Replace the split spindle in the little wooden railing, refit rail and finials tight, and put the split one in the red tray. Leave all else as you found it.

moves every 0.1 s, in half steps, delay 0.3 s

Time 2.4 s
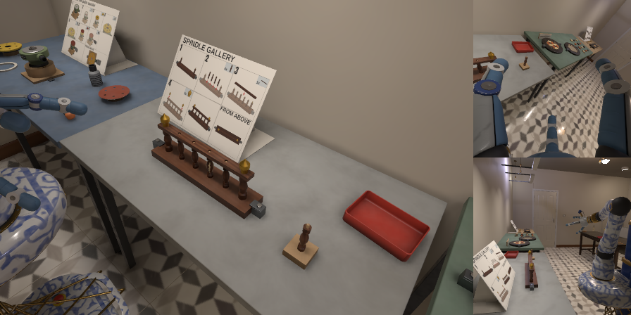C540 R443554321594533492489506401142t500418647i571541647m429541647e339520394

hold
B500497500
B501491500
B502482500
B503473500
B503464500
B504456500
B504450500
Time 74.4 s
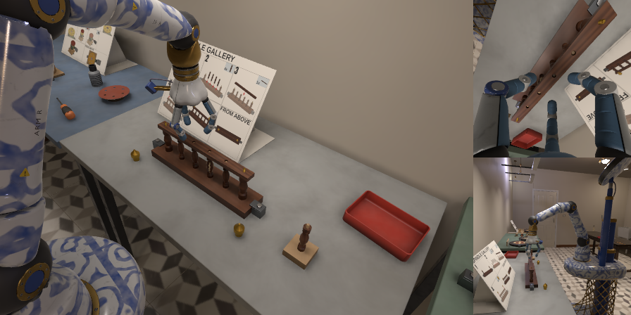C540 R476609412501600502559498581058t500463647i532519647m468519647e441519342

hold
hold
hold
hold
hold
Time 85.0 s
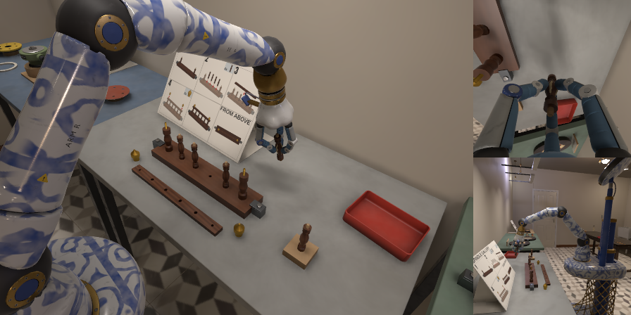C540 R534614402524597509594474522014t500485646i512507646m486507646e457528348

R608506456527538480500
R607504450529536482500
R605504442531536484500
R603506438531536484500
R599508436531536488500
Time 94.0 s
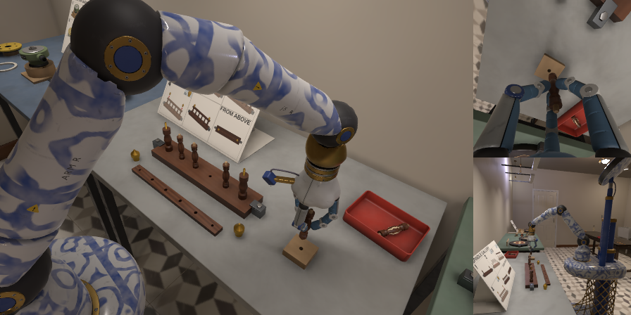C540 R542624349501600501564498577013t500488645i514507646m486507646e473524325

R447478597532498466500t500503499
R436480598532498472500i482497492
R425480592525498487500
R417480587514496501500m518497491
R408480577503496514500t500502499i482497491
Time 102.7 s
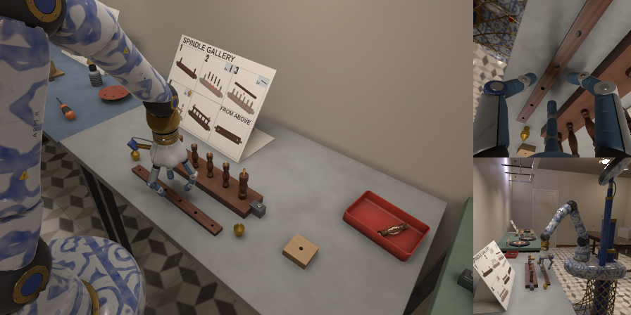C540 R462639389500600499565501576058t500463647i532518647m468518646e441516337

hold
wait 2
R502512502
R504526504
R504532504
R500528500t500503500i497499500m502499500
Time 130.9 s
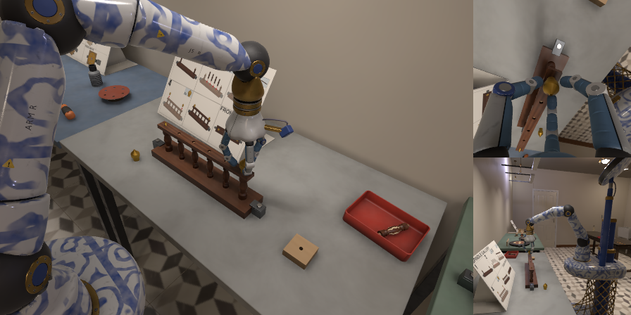C540 R508614385500600499433500425033t500475646i521511646m479512647e439525352

R500498500502382502500
R500500500502380502500
R500500500500380502500
R500500500500382500500
R500498500500382500500
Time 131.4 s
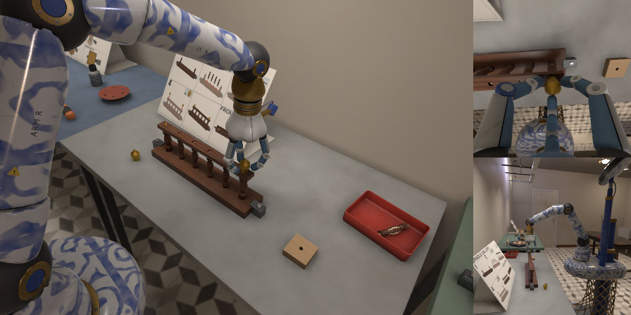C540 R508614385500600500538500408034t500476647i522512646m478512647e445521345

R500498500500380502500
R502500500500380502500
R502500500500380502500
R500500500500380502500
R500500500500380502500
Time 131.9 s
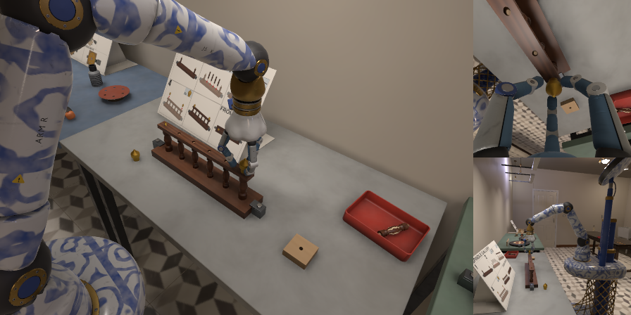C540 R508614385500600500600500494034t500476647i522512646m478512647e450519339

R500500500500382500500e510498491
R500498500500380500500
R500498500498378502500
R500500498498380502500
R500500500500380500500
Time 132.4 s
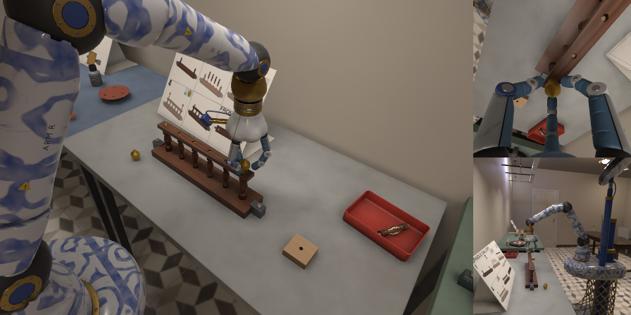C540 R508614385500600500549500587034t500476647i522512646m478512647e453518335

R500500500500380500500
R500500500500380502500
R500500500500380502500
R500498500500380500500
R500498500500380500500
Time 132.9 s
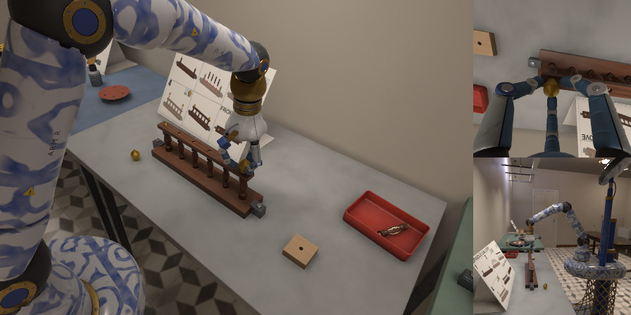C540 R508614385500600500442500582034t500476647i522512646m478512647e457518331

R500500500498380500500
R500500500498384500500
R500500500500406502500
R500500500500432502500
R500500500500444500500
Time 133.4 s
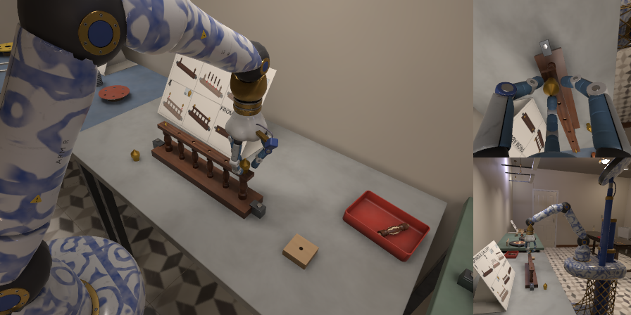C540 R508614385500600500400500495034t500476647i522512646m478512647e462519327

R500502500500446500500t500501500m501500500e529508476
R500500500500452500500t500506500i496498500m504497500e552518459
R502498498500464500500e557522455
R502498500502478500500t500506500i496498500m504497500e542518468
Rt500501499i496498500m505498500
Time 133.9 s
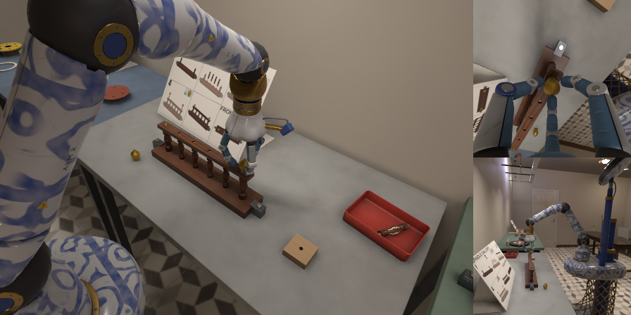C540 R508614385500600499431500428034t500476647i522512646m478512647e466520323

Ri496498500m505498500
Ri496498500m501500499
Rt500507498i495497498m505497497
R500500500500532500500t500513495i488494493m512493493
R498500500500580500500t500516494i484491491m517490491
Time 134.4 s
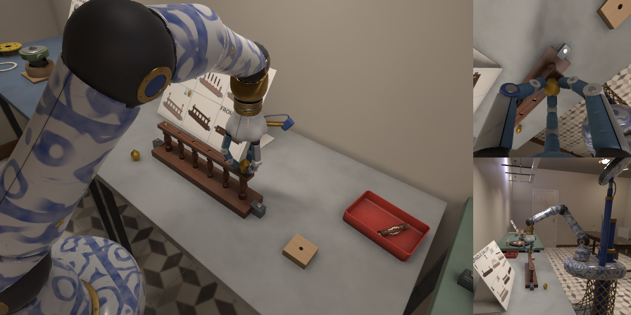C540 R508614385500600500449500414024t500479647i517510647m483510647e475523317

R498498500500610500500t500512495i487493493m513491493
R498498500500620500500t500513494i486492492m514490492
R498498500500620500500t500515493i484491491m516489491
R498498500500620498500t500517492i482491489m517488489
R498498498500620498500
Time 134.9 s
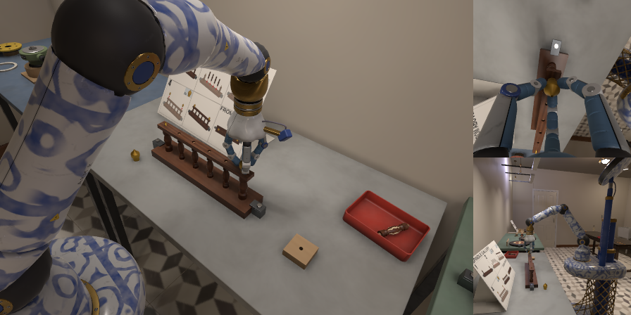C540 R508614385500600500409500458021t500481647i516509646m484509646e472522319

R498498498502620500500
R498498498502620500500m518489490
R498498500500620500500
R498498500500620500500
R498498500500620500500
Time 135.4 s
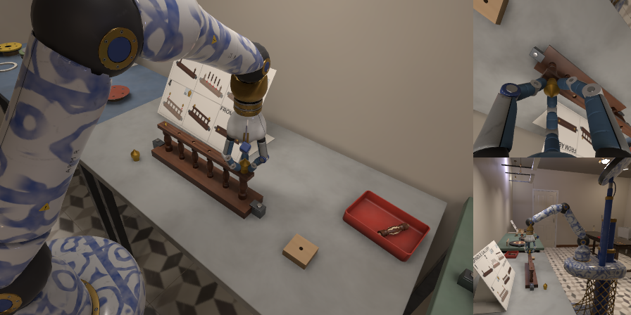C540 R508615385500600500423500564021t500482647i515509646m484509646e466519323

R498498500500622500500
R498500500500620500500
R498500498500620498500t500515493i483489490m518487489
R498498500500620498500
R498498500500620500500
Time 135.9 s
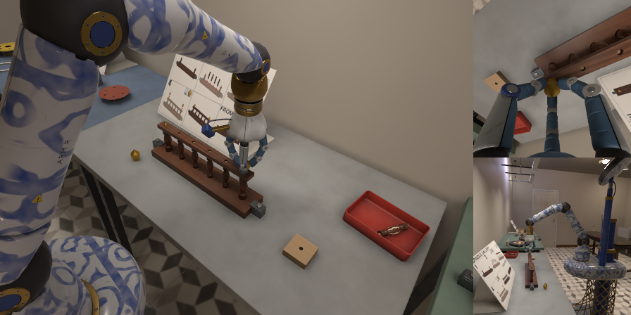C540 R509615385500600500524500597021t500482647i515510646m484510646e461519328

R498500498502620500500
R498500498502620498500
R498500498500620498500
R498500498500620500500
R498500498500620500500
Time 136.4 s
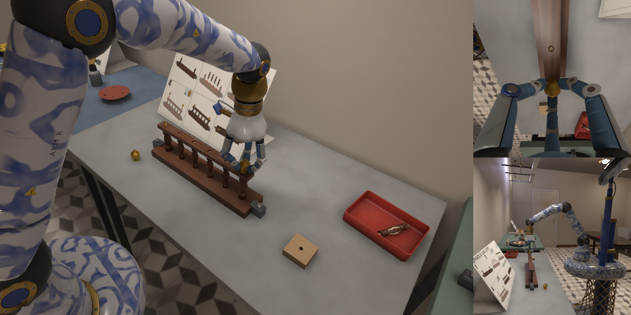C540 R509615385500600500598500520021t500482646i516510646m484510646e457518332

R498500498500620500500
R498500498500620498500
R498500498500620498500
R498500498500620500500
R498500498500618500500
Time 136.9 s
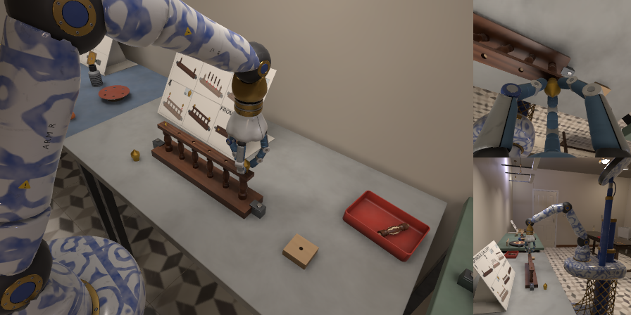C540 R509615385500600500561500421021t500482647i516509646m485510646e453519336

R498500498498620500500
R496500498498604500500
R498500498498578500500i481490489m516487490
R498500498500562500500
R496502496498556500500e477510525
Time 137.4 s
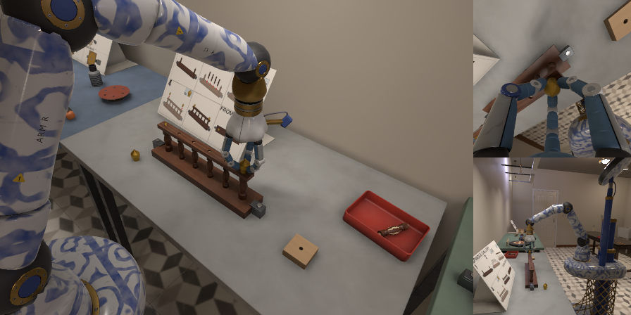C540 R509615385500600500456500410021t500482647i517508646m485509646e449520340

R496502496498552500500t500510496i488494494m510492494e455526555
R496502498498540500500t500502499i498499499m502499499e448536565
R496500498498526500500t500500499i501501500m500501500e459532554
R498500498498512500500t500499500i502501500m499502500
Ri502502500m498502500
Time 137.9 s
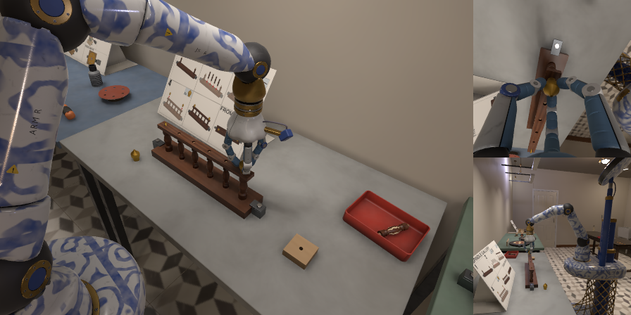C540 R509615385500600500415500447021t500480647i516508646m484508646e443522347

Rt500499500i502502500m498502500
Rt500497499i503503500m496502500
Rt500497499m496502500
R500500500500478500500t500497499
R500500500500430502500t500499500
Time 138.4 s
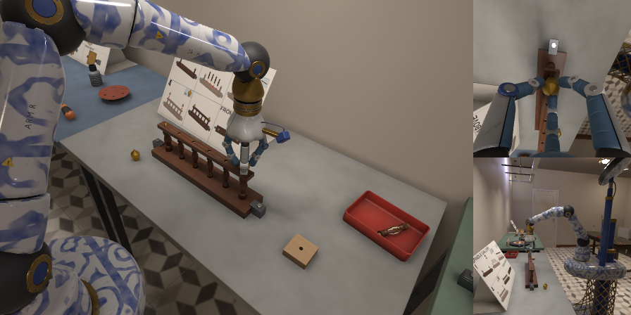C540 R508614385500600500411500454028t500477647i519510646m482511647e438526354

R500500500500394502500
R502500500502380502500t500501500i500501500
R500500500502380500500
R500498500500380500500
R500498500500380500500
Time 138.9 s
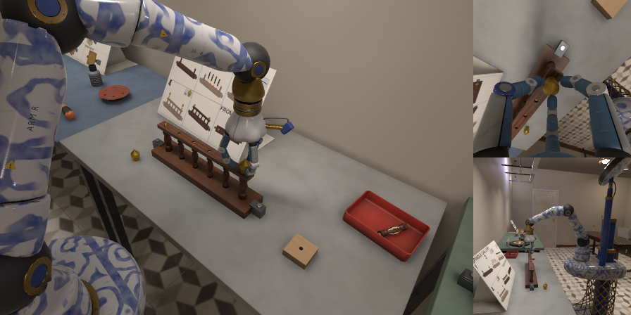C540 R508615385500600499440499420034t500474647i521512646m479513647e440524351

R500500500500380502500
R502498498500380502500
R502498500500380502500
R500500500500382502500
R500500500500380500500
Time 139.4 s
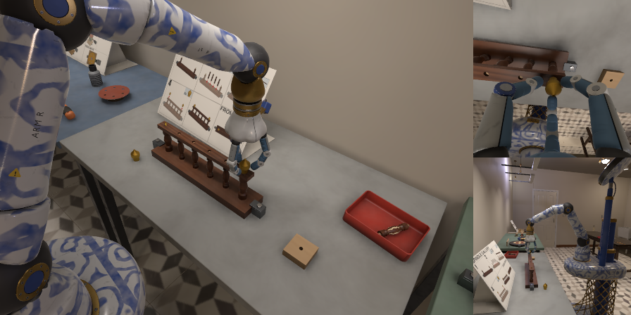C540 R508615385500600500556500417034t500475647i521512646m479513647e445521344

R500500500500380500500e511496487
R500498500500380502500
R500498500500380502500
R500500498500380502500
R500500500500380502500
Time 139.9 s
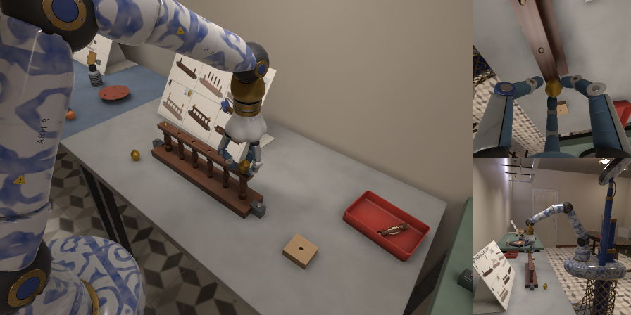C540 R508615385500600500600500503034t500475647i521512646m479513647e450519339

R500500502500382500500
R500500500500380500500
R500500498498380502500
R502500498498380502500
R500500500500380500500
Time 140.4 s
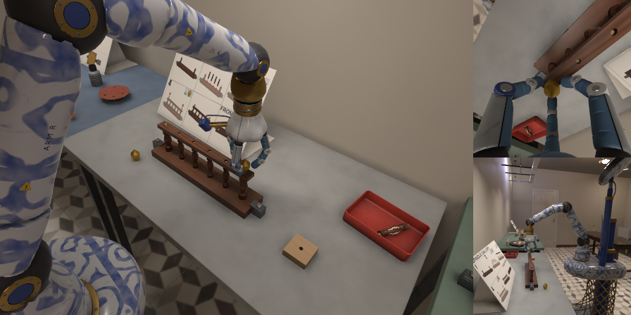C540 R508615385500600500530500595034t500475647i521512646m479513647e454518335

R500498500500380500500
R500498500500380500500
R500500500500380502500
R500500500498380502500
R500500500498380500500
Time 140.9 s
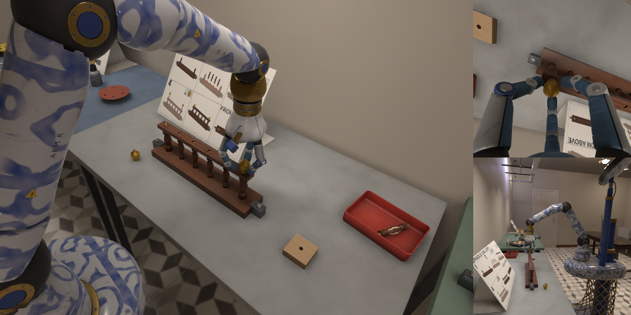C540 R508615385500600500427500568034t500475647i521512646m479513647e458518330

R500500500500380500500e509502489
R500500500500392502500
R500498500500420502500
R500500500500438500500
R500500500500444500500e513502487
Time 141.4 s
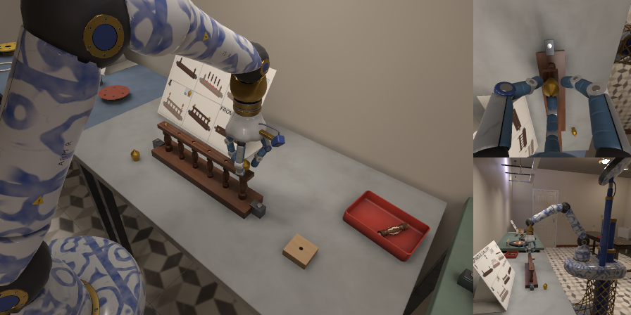C540 R508615385500600500406500465034t500475647i521512646m479513647e462519327

R500502500500448500500t500503500i498499500m502499500e542512468
R502500500500458500500t500505500i496498500m504497500e557520455
R502498498500470500500e554522457
R500498502502484500500t500505500i496498500m504497500
Rt500500499i496498500m504498500
